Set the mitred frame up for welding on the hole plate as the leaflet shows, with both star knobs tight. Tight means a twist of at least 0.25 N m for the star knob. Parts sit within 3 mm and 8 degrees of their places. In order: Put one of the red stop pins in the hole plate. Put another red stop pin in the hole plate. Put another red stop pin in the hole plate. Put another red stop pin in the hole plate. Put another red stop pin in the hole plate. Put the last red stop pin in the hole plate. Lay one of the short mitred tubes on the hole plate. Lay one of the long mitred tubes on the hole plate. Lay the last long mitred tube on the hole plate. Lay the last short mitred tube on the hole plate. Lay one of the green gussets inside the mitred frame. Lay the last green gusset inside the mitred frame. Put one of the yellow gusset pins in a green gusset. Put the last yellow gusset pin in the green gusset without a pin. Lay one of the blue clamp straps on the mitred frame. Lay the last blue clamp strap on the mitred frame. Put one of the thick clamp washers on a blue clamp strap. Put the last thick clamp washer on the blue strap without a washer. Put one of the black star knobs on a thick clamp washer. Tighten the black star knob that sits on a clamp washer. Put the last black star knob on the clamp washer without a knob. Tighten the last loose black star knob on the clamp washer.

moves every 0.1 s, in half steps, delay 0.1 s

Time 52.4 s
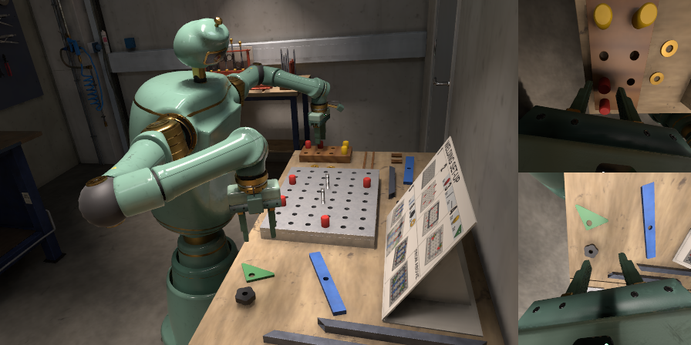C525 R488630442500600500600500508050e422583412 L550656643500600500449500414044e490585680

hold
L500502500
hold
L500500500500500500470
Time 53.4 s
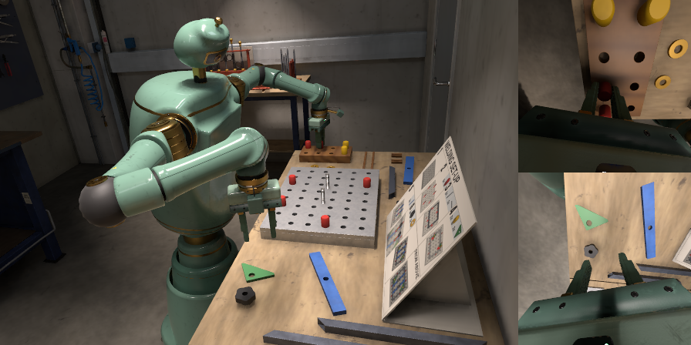C525 R488630442500600500600500508050e422583412 L550659643500600500449500414023e490585680

L501446492
L504442451
L509454405
L514472378
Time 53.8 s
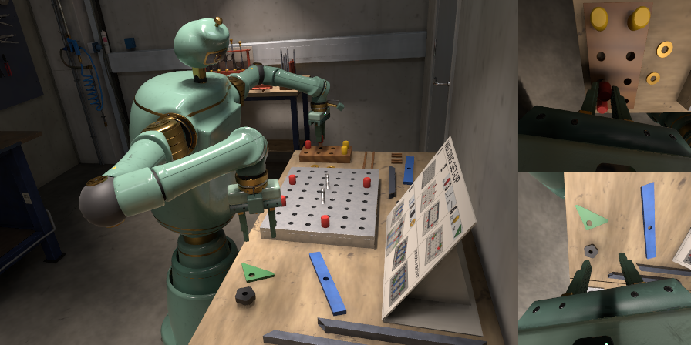C525 R488630442501600500600499508050e422583412 L550649636501600500449500414023e495585678

L515486370e597506451
L513492368e600500441
L513492368
L510496367
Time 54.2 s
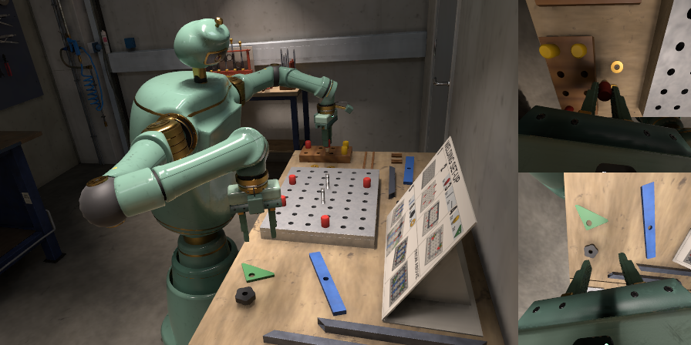C525 R488630442500600500600500508050e422583412 L553646612500600500449500414023e511586670

L512496366
L512494366
L513494368
L515494368
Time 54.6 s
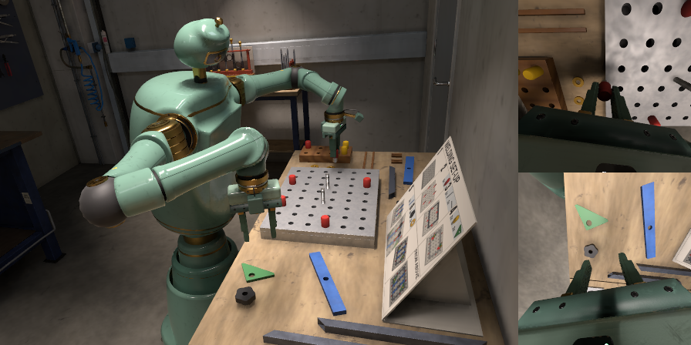C525 R488630442500600500600500508050e422583412 L556646583500600501449500414023e531586650

L515496368
L514496366
L514494366
L514494366
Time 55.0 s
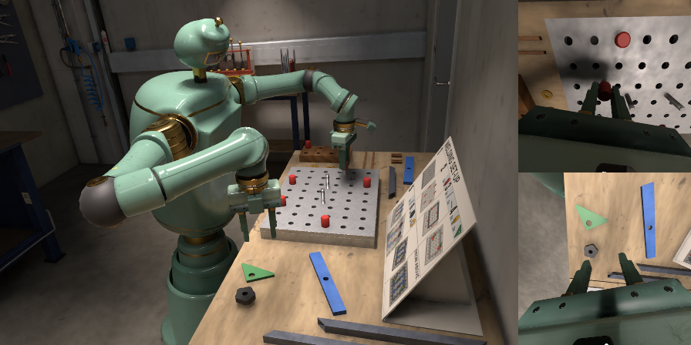C525 R488630442500600500600500508050e422583412 L559645554499600501449500414023e542585624

L513496368
L515498368
L514500374
L510512399499500496500
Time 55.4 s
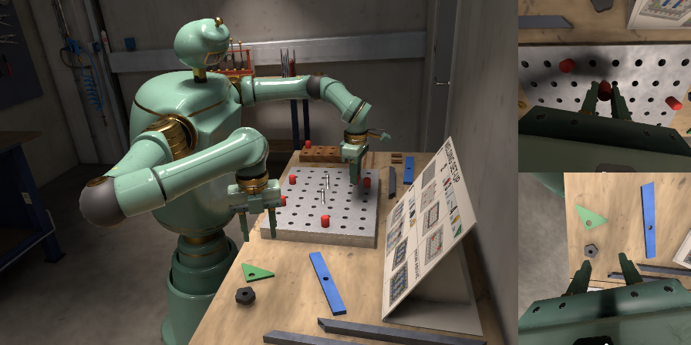C525 R488630442500600500600500508050e422583412 L562644522499600501449500414023e543585588

L508522428
L506524463
L504522489
hold
